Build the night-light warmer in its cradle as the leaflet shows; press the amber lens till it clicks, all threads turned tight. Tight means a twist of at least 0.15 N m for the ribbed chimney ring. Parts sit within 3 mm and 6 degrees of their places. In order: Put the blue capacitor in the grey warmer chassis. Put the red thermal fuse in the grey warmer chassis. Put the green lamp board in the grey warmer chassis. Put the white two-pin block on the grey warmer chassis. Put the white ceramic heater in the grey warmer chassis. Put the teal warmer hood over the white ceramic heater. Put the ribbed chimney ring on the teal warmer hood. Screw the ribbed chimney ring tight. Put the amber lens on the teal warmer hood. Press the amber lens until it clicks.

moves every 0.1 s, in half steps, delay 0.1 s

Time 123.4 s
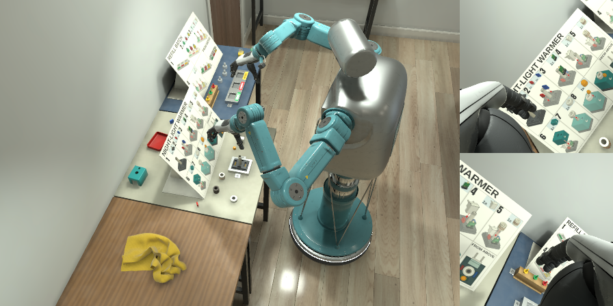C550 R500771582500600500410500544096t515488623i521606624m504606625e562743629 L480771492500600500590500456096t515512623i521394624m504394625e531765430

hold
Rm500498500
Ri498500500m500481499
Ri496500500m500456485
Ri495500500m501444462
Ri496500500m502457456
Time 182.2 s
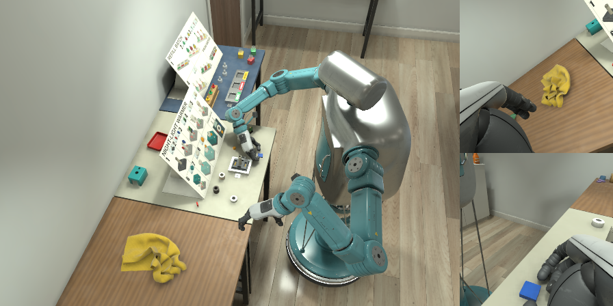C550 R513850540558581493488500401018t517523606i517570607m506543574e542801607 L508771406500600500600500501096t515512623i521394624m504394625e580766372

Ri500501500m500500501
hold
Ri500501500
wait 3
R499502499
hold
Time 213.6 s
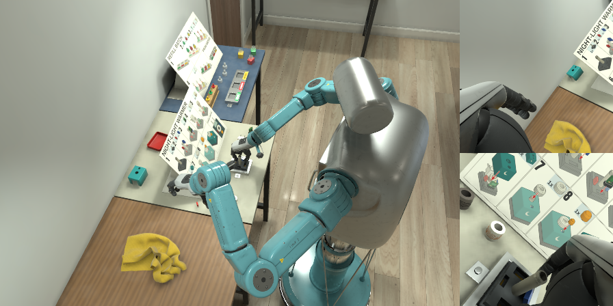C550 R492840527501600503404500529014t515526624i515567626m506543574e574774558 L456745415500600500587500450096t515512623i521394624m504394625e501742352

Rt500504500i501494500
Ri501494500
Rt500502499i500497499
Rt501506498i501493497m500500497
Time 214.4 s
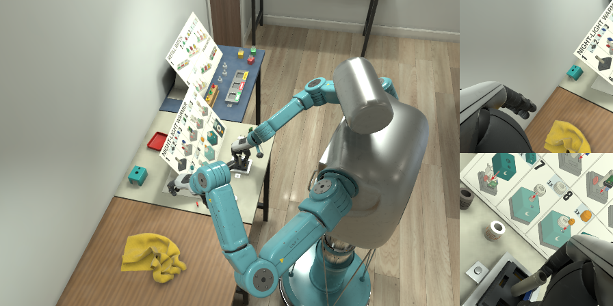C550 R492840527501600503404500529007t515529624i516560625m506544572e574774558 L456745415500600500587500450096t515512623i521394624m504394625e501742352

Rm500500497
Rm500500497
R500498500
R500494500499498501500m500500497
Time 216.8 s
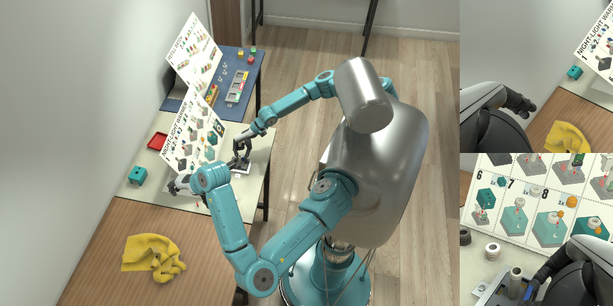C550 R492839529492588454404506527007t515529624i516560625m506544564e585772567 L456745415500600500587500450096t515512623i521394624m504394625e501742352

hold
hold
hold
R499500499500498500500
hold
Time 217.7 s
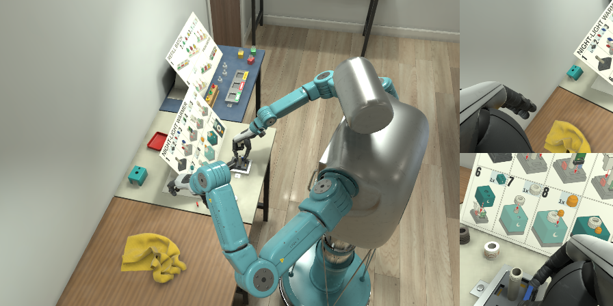C550 R492839529493589454404506527007t515529624i516560625m506544564e584772566 L456745415500600500587500450096t515512623i521394624m504394625e501742352

R501508501
hold
hold
hold
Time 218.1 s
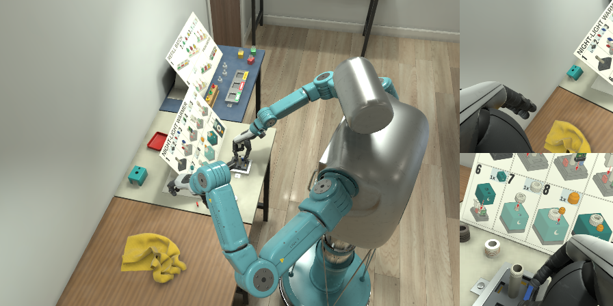C550 R492840529493589454404506527007t515529624i516560625m506544564e584772566 L456745415500600500587500450096t515512623i521394624m504394625e501742352

R500502500
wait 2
R500502500t501506499i501495499m500501500
Rt500502500i500498500
Rt500499500i500501500m500499500
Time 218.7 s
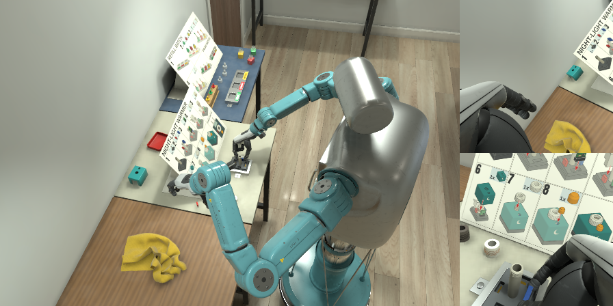C550 R492841529493589454404506527007t515529624i516560625m506544564e584772566 L456745415500600500587500450096t515512623i521394624m504394625e501742352

Rt500499500i500502500m500499500
Rt500499500i500503500
Rt500498500i499503500
Rt500495500i499508500m500500502
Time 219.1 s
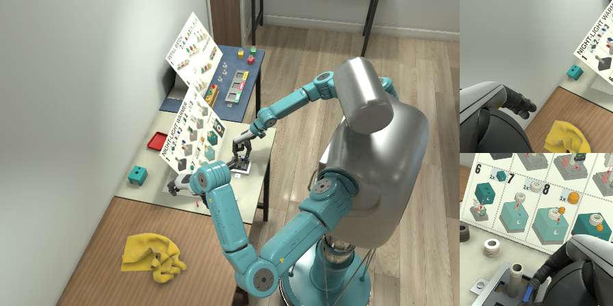C550 R492841529493589454404506527010t515527624i516561625m506544564e584772566 L456745415500600500587500450096t515512623i521394624m504394625e501742352

Ri499510500m500498503
Rt500498500i499511500m500500506
Rt500501500i499509501
Ri499507501m500501506
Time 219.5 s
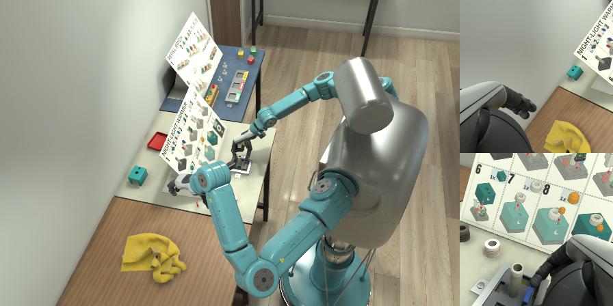C550 R492841529493589454404506527017t515523624i516567625m506542567e584772566 L456745415500600500587500450096t515512623i521394624m504394625e501742352

Ri499506501m500499503
Rm500500502
Ri499504501m500500502
hold
Ri499502501m500501502
hold
Ri499501500
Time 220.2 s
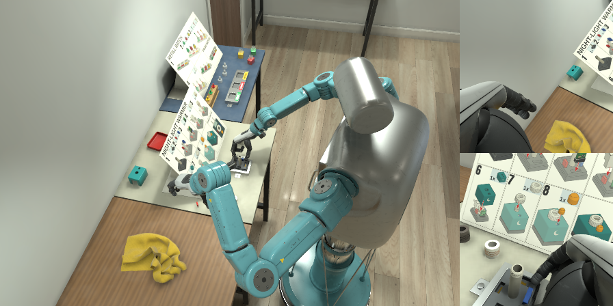C550 R492840529493589454404506527018t515524624i515571626m506543574e584772566 L456745415500600500587500450096t515512623i521394624m504394625e501742352

Li499500500m500508500
Ri499501500 Li497500500m500530494
Ri499500500 Li495500500m501553474
Li495500500m502552453
Lm501532456
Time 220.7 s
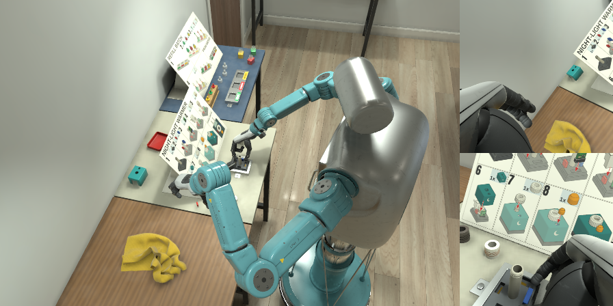C550 R492840529493589454404506527018t515524624i515571625m506544574e584772566 L456745415500600500587500450093t515512623i519394624m504413623e501742352

Ri500499500 Lm501511474
Lm501502491
hold
Ri500499500
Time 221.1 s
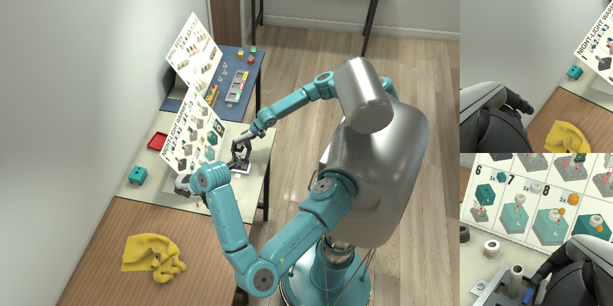C550 R492840529493589454404506527018t515524624i515571625m506544574e584772566 L456745415500600500587500450072t515512623i515395624m506456576e501742352

Ri500498500
hold
hold
hold
hold
Ri499498500
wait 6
Ri500500499
hold
hold
Ri500501500
hold
Ri500501501
hold
hold
R500500500 L499502501i500502501
R500484500 L496516510501506499500t500494502i500511502
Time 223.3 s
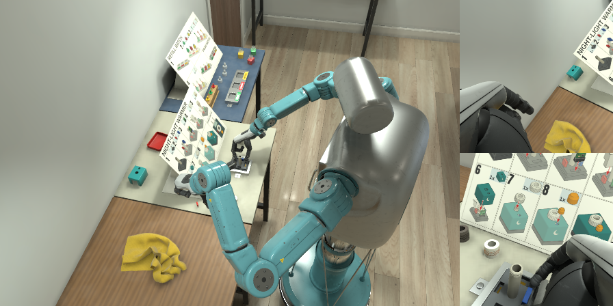C550 R492840530493589454404506527017t515524624i515568625m506544574e584772566 L456745415500600500587500450072t515512623i515395624m506456575e501742352

R499462499500498497500i499502500 L493534521501512499500t500489501i500517501
R499434499500498497500i500501500 L490556535504520499500t500489501i500514501
R500414500501496493500i500499500e495450526 L486576545506526497500t500488500i500510500
R507400507503492486500i500499500 L484588554507530496500t500489500i500511500
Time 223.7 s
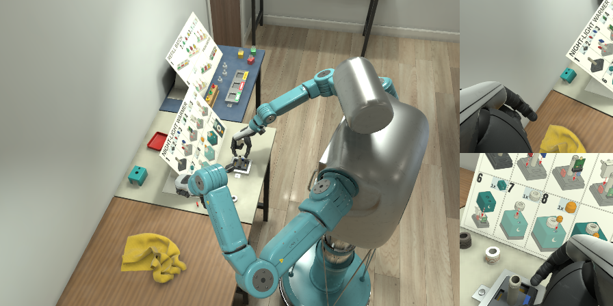C550 R492833529494589455404507526017t515524624i515570625m506544574e584769568 L455751419501600501582500443055t515503625i515410625m506456575e502745352

R517394511504488479500 L481594560506530494500t500488500i500511500
R533398521504488476500 L481596562504530496500t500488500i500511500
R550406529505488477500 L484596562504530496500t500489500
R567422540508490480500 L484594562507530496500t500490500i500505500
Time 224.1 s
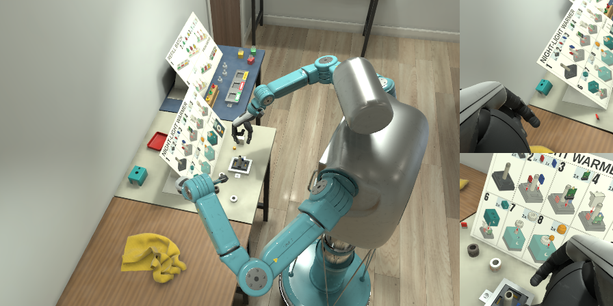C550 R496812532508590457404519521017t515524624i515569626m506544574e583756573 L451771432506600504568499427036t515490625i515422626m506456575e500755358

R577436547510492482500 L485594564506528494500t500491500i500505500
R585454553510492484500e558456529 L484596565504526496500t500496499i500509498m500500499
R590468557511492486500 L482594567504526496500t500501500i500502500
R593480560513492487500 L484594565504522496500t500499500i500502500
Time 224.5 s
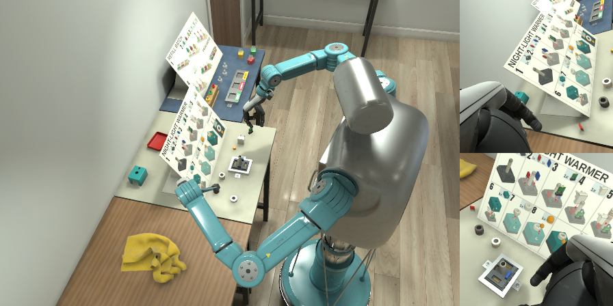C550 R512798541522591464406529516017t515524624i515569626m506544574e593746580 L448791445511599506551500414021t515479624i515429625m506456575e497766369

R593488560513494490500 L485592567501520496500t501489498i501509498m500500498
R593496563514494491500 L485592567501518496500t500498500i500499500m500500501
R593504563514494491500 L485592567501514496500t500499500m500500501
R593510563514496494500 L487592562503510497500t499504501
